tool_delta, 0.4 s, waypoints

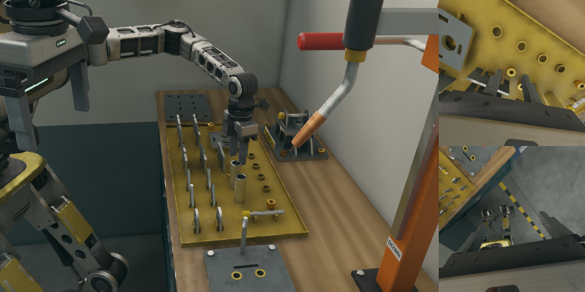R -204 258 499, 0 100 0, -27 0 -96, 110. L 76 602 990, 0 100 0, 42 0 -91, 42. Base. Camera 653, 2 50 87, 100 -4 0

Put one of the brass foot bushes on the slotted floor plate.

R500500500 L499500524501501500500 B500500500
